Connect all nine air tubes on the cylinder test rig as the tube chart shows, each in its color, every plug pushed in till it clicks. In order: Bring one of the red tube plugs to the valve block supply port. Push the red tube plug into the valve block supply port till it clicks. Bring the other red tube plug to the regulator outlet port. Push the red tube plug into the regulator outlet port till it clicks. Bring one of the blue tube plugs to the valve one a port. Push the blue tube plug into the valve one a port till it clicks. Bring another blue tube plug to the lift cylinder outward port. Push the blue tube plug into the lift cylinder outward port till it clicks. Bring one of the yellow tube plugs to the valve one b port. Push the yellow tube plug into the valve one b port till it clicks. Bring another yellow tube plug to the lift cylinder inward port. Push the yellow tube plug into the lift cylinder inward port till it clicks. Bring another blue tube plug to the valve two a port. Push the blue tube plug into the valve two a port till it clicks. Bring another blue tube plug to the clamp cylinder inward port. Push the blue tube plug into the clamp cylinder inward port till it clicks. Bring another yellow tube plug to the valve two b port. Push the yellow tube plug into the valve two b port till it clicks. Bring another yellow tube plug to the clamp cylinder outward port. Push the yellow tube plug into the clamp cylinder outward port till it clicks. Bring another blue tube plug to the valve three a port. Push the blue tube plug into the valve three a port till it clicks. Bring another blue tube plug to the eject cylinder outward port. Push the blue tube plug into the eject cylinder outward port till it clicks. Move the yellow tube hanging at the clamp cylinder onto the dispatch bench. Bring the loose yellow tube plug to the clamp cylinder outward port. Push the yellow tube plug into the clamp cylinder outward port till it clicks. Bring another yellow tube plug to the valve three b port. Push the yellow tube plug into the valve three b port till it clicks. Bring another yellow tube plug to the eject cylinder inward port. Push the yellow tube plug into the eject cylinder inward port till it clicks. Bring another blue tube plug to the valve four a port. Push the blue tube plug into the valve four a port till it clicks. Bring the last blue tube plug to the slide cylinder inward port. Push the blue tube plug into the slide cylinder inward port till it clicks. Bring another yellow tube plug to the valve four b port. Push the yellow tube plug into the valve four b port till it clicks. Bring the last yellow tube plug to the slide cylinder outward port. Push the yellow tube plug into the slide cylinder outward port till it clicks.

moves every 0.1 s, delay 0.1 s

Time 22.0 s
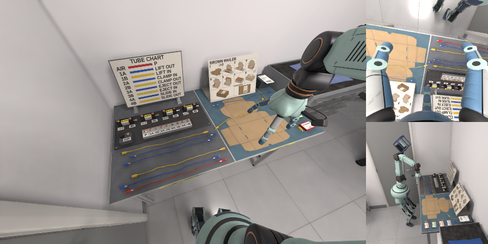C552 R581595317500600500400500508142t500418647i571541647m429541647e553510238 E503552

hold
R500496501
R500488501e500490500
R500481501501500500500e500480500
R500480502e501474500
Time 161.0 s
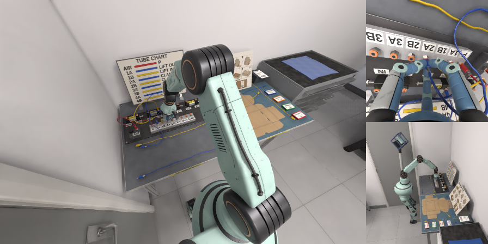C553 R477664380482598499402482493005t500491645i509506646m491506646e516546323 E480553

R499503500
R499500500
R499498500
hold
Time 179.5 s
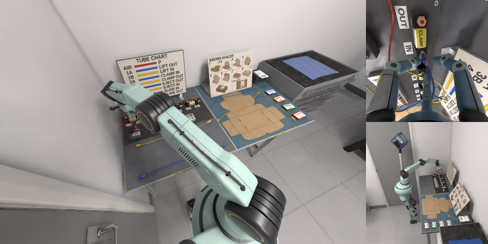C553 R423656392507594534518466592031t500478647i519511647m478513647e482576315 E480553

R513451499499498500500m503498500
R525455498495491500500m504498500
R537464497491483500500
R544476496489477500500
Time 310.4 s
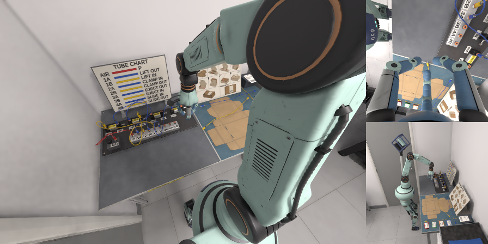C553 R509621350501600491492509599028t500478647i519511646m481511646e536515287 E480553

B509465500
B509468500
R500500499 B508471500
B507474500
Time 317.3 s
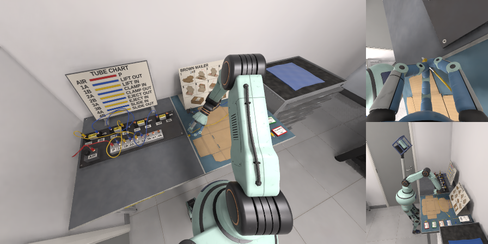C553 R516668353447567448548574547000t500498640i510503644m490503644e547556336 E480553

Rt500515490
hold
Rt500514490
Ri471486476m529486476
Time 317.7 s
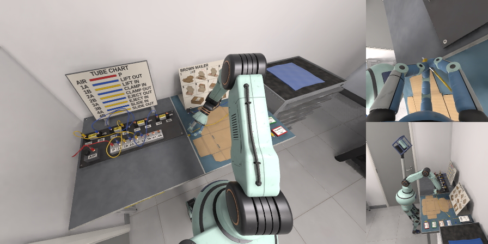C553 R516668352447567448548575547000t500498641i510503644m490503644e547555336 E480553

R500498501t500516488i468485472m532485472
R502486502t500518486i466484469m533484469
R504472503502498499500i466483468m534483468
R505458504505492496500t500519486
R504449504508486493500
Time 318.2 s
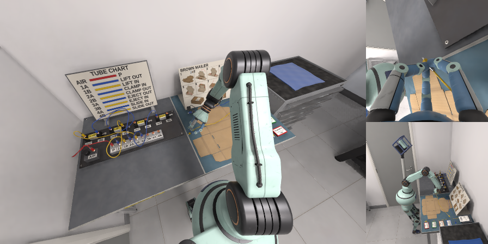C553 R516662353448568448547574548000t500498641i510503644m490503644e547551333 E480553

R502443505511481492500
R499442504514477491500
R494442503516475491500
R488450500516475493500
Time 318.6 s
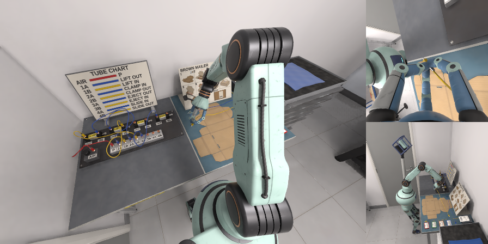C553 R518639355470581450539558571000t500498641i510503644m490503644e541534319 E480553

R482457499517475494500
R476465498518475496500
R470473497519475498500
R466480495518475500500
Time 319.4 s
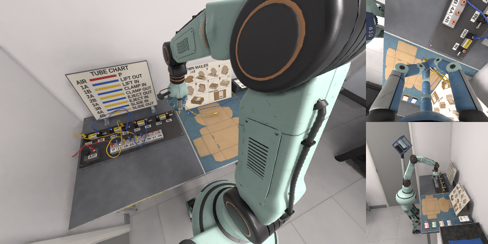C553 R496614354501600494476506597000t500498640i510503644m490503644e532517288 E480553

R461503494517475509500
R462506495516475511500
R463510496515476513500
R464514496514476514500
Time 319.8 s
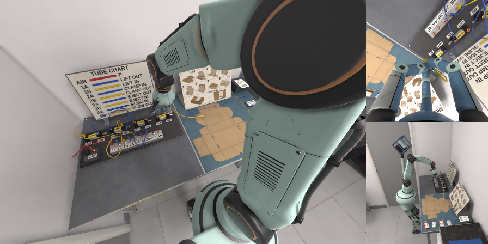C553 R479615353488598517443479580000t500498640i510503644m490503644e532514281 E480553

R468517497511477513500
R472518498509479513500
R477518499508482513500
R483519500506485511500
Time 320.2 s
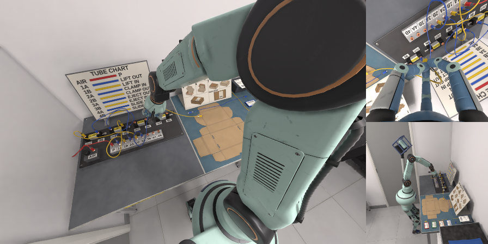C553 R464621352462589525427455551000t500498640i510503644m490503644e531515282 E480553

R486520501505486510500
R486521501504486511500
R488525501503485512500
R489532503504484513500
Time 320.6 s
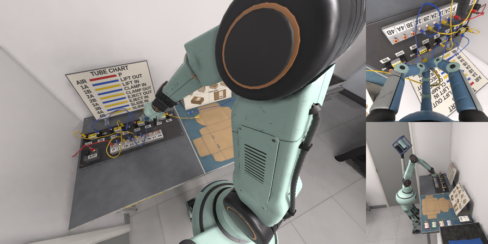C553 R456629352445580522425440530000t500498640i510503644m490503644e527518289 E480553

R490536504504486512500
R492540503502492508500
R496540502
R498532500
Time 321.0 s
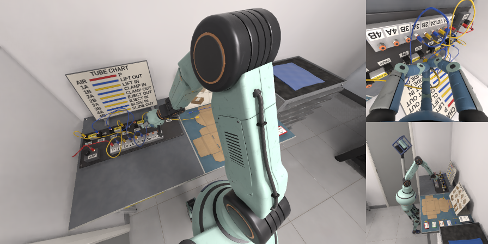C553 R451644352430570513431429513000t500498640i510503644m490503644e520528304 E480553

R500522500
R501511500
R501504500
R500501500
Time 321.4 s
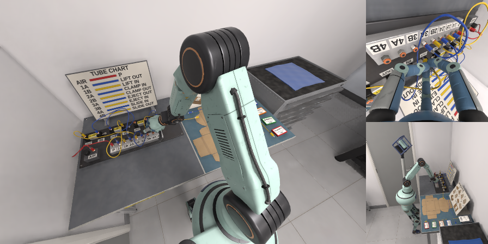C553 R451655352429570513432428513000t500498640i510503644m490503644e516534310 E480553

hold
hold
R499508500500500499500
R499515499
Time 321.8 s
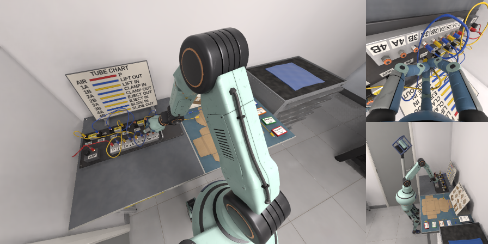C553 R451655352429570513432428513000t500498640i510503644m490503644e516535311 E480553

R499515499
R500511500
R500508500
R500507500
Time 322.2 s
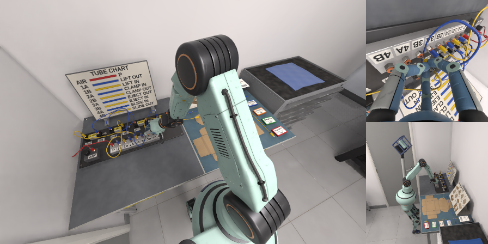C553 R450661352430570513431429513000t500498640i510503644m490503644e514538313 E480553

R500507500
R500507500
hold
R500504500
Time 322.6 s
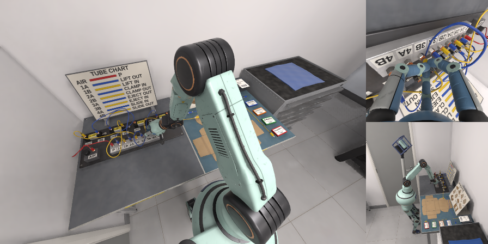C553 R450663352430570513431428513000t500499640i510503644m490503644e513540315 E480553

hold
hold
R500502500t500514489i469484472m531484472
R499500500499500498500t500501498i482492487m518492487
R498499500498500492500t500486505i501503499m499503499
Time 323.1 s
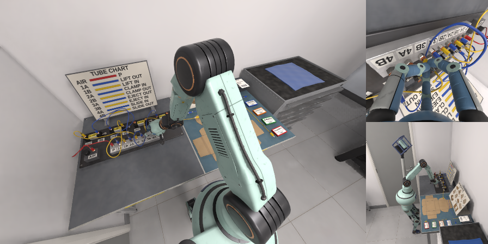C553 R450663352430570513431428513000t500499640i510503644m490503644e513540315 E480553

R497499500497499487500t500480506i509508502m491508502
R497499500497500484500i510509503m490509503
R496497500498500484500i509507503m490508503
R496496501498500484500i503502501m496503501
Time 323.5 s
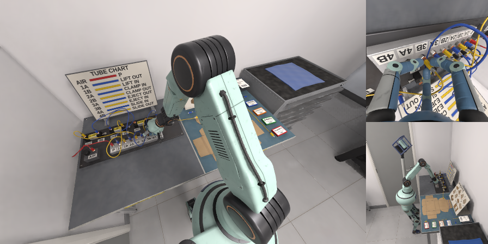C553 R450663352442581509421441515022t500481646i516509646m484509646e511537311 E480553

R496498501498500485500m500500501
R495498501498500485500m502499500
R495498501498500484500
R497499501498500484500i499500500
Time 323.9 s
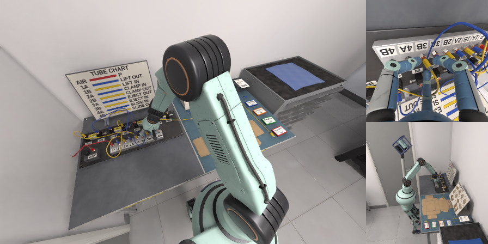C553 R448662352461592506410460516029t500478646i519511647m481512647e508537307 E480553

R498500501498501485500
R499500501499501488500
hold
R500500500500500498500
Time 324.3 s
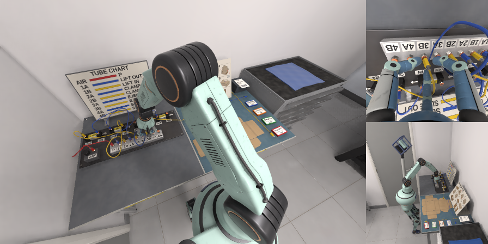C553 R448662352481598504404481518028t500478646i519511647m481511647e503539307 E480553

hold
R500500500500500499500
hold
hold
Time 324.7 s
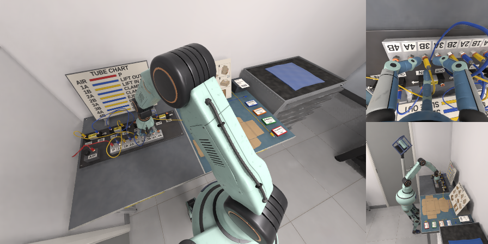C553 R448662352483599504403483518028t500478646i519511647m481511647e502540306 E480553

Rt500504501i496497500m505497500
hold
Rt500504500i496497500m505497500
Rt500506500i495497500m505497500
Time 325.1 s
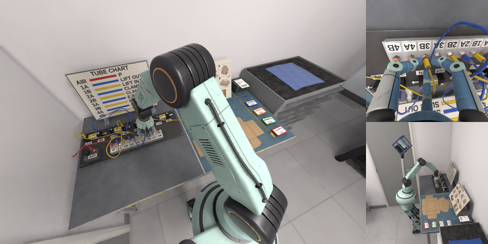C553 R448662352483599504403483518020t500482647i515509647m485509647e502540306 E480553

Rt500506500m505497500
Rt500505500i495497500m505497500
Rt500506500i497499500
Rt500504500i499500499m501499499
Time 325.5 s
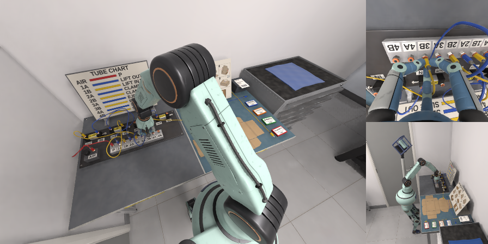C553 R448662353483599504403483518010t500488647i512507647m489507648e502540306 E480553

Rt500511494i486492492m515491491
Rt500523485i471483478m530482477
Rt500532475i461477462m540477460
Rt500532475i461477461m540477459
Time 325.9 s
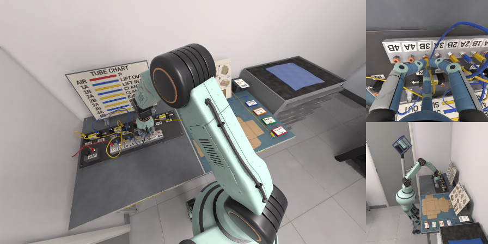C553 R448662352483599504403483518006t500491646i510506647m491506647e502540306 E480553

Rm539477460
Rt500531476
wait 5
R500500500
R501501500
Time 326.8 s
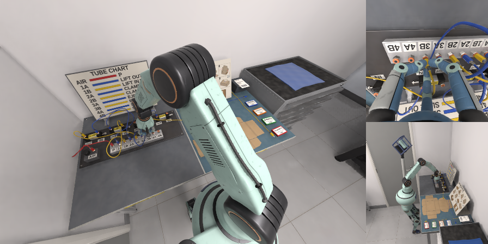C553 R448662352483599504403483518005t500491646i510506646m491506647e502540306 E480553

R501504500
R500508500
R500511500
R500514500
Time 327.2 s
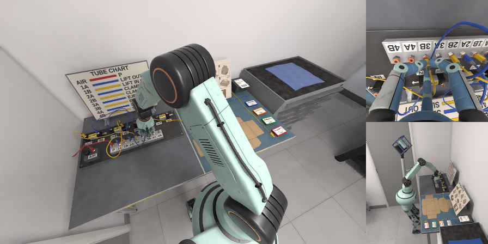C553 R448663353483598504403483518005t500492645i510506646m491506647e501540307 E480553

R500515500
R500514499
hold
R499512500
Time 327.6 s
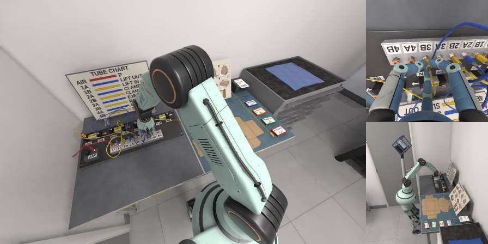C553 R448664353482598504403482518005t500492645i510507646m491507647e501541308 E480553

R499508500
R499504500
R499501500
R500500500
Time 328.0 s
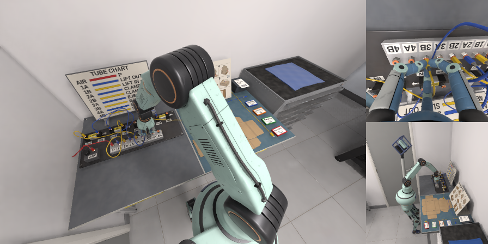C553 R448663353483598504403482518005t500492645i510506646m491506647e501541307 E480553

R500500500
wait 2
Rt500529478i462478464m538477462
R500501500t500518488i473485479m527484478
Rt500499498i495497495m505496494
Rt500488501i508504500m491504500
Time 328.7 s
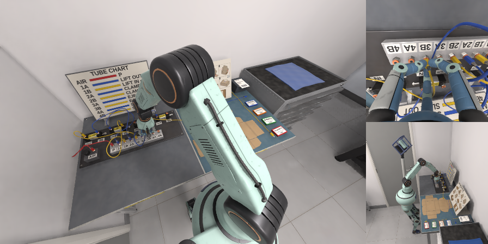C553 R448663353483599504403483518005t500491645i510506646m491506647e502540307 E480553

R500500500t500488501i509506500m490506500
R500497500t500489502i509506502m490506501
R500493500t500496501i504503501m495503501
R500488500t500500501m499501500
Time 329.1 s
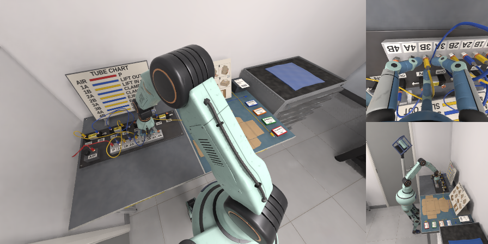C553 R448663353483599504403483518026t500478646i518510646m482510646e502540307 E480553

R500480500t500501500i499500500
R500472500
R502461501
R505452503499499499500
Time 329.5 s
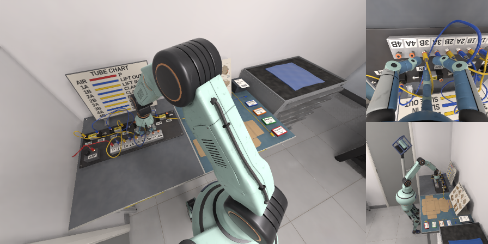C553 R448655353483598504403483518028t500478647i519511646m481511646e505536304 E480553

R513450510499496494500
R523452517498493487500
R534465525498490481500
R542479530499487478500
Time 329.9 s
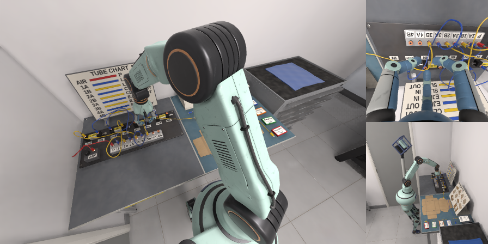C553 R454634356492600502401491513028t500478647i519511646m481511646e511530300 E480553

R547492533500486476500
R548502533501487476500
R548509533502487476500
R548515532503487477500
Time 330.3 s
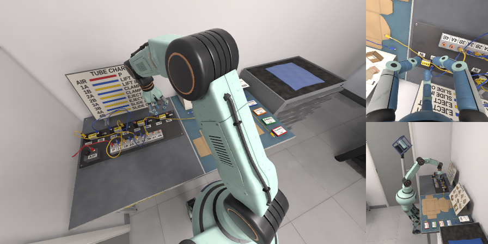C553 R474628369524597502403524494028t500478647i518511646m481511646e510534306 E480553

R547520531504488478500
R546525529505488479500
R544532527506488480500
R540537524507489481500
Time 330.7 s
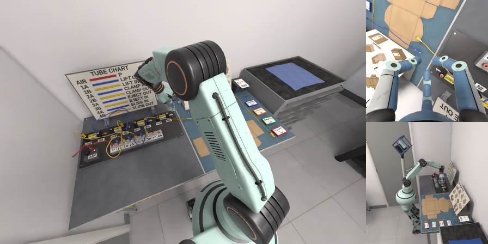C553 R496635382551585512418553479028t500478647i518511646m481511646e508541313 E480553

R532539519507490484500
R523538514505492488500
R514530508503495493500
R508523503
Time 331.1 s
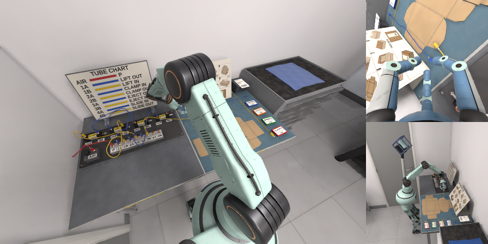C553 R510650391567570526436572474028t500478647i518511646m481511646e506551320 E480553

R504513501501499499500
hold
R500502500
hold
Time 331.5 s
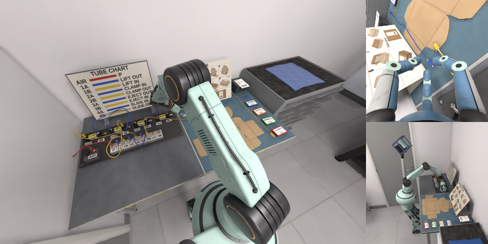C553 R513656392568567529438574473028t500478647i518511646m481511646e505555322 E480553

hold
hold
R507507500500502500500
R514515500500505500500
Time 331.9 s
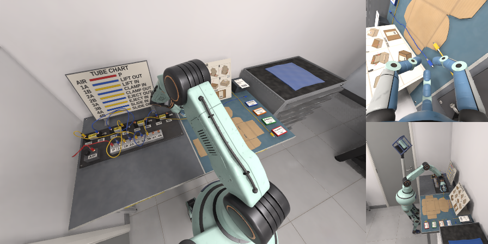C553 R513657392568567529438574474028t500478647i518511646m481511646e505555322 E480553

R519520501500508500500
R521522501500510499500
R521522501500511499500
R520522502500510500500
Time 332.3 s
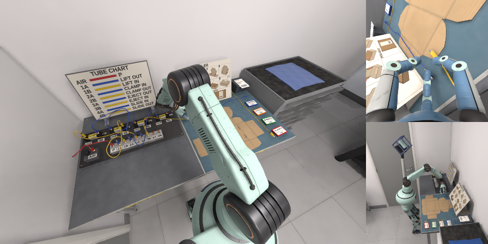C553 R521666392572567520436575481028t500478647i518511646m481511646e506560327 E480553

R516518502501507500500
R510515501500504500500
R504511500
R501509500
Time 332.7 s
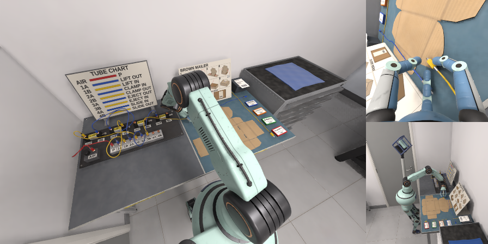C553 R527673392573567513434575488028t500478647i518511646m481511646e508567332 E480553

R500506500
R500505500
hold
hold
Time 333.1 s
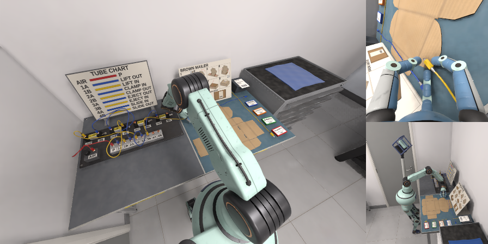C553 R527675392573567513435575488026t500478647i518508645m481511646e508570333 E480553

hold
R501502500t500511500i491498502m509495501
R500503500i491497501
Rt500504498i496500499m505498498
Rt500509493i487495490m516492489
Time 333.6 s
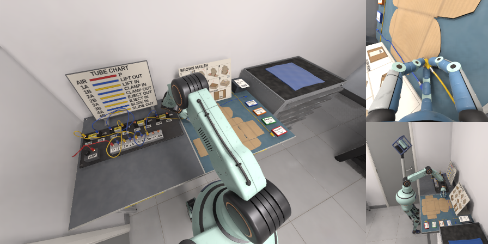C553 R527676392573567513434574488012t500487647i512504647m485507648e508570333 E480553

Rt500517488i477490481m526487480
Rt500522485i470486474m532483473
Rt500516489i473489478m529486476
R500499501t500512492i475490481m524490481
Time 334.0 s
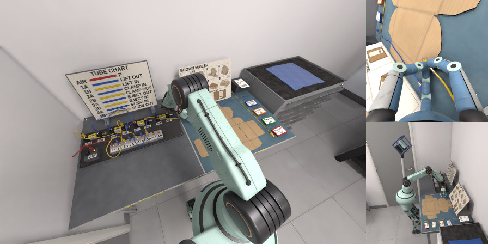C553 R527676392573567513434575488001t500495640i510502643m490502643e508570333 E480553

R500497501t500509494i478491484m522491484
R500495500
R500489500
R500485500
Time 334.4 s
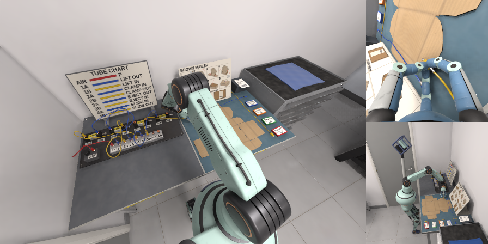C553 R527674392573567513434574488001t500495640i510502643m490502643e508569333 E480553

R500484500
R500485500
R500491500
hold
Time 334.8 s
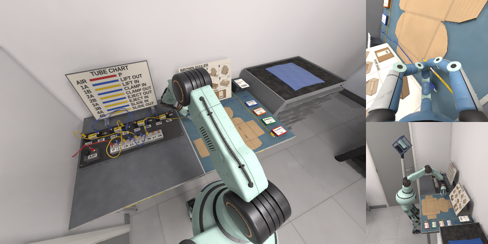C553 R527668392573567513434574488001t500495640i510502643m490502643e509565331 E480553

hold
R498488500500501503500
R496476501499503508500
R491470501497506515500t500511493i476490482m524490482
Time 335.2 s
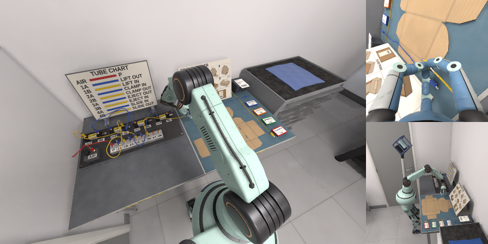C553 R527664392571569513432572488001t500495640i510502643m490502643e510562330 E480553

R487470501496509521500t500509494i478491484m522491484
R481470502497510526500t500510493i476490482m524490482
R477475502498511528500t500513491i473488479m527488479
R475481501499511528500t500516489i470487475m530487475
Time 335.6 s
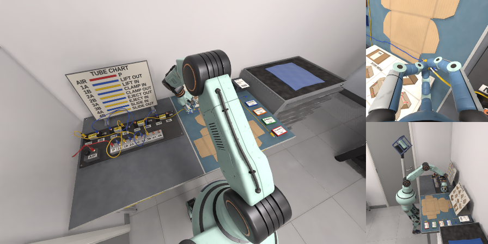C553 R519652393546589503412546496001t500495640i510502643m490502643e517550326 E480553

R473484501500511529500t500517487i469486472m531486472
R472488500501511529500
R473491499502510529500
R473493500503510529500t500516488
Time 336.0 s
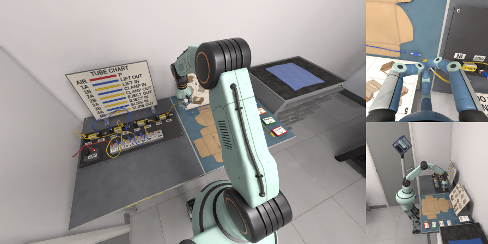C553 R506647393507600500401507512000t500496639i510502643m490502643e525542322 E480553

R472496499504511529500
R472499499505511529500
R471501499507511528500
R472504499508510527500
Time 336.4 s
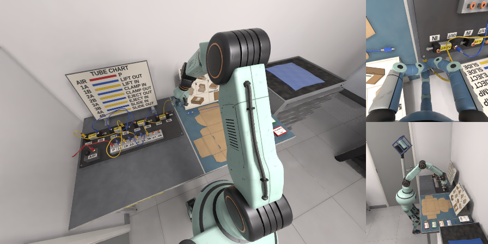C553 R493645393466594510410465525000t500496639i510502643m490502643e530537319 E480553

R474506499508510526500
R478511499507509522500
R481516499507508518500
R488518500505505511500
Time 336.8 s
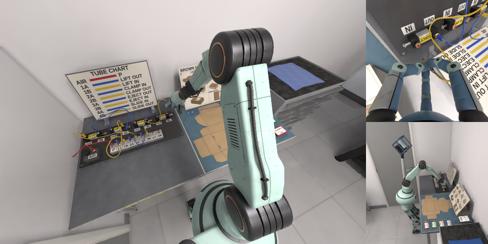C553 R481648393440575526431434530000t500496639i510502643m490502643e532537319 E480553

R495518500
R498513500t500512492i472488478m527488478
R499506500t500508495i478491484m522491484
R500502500
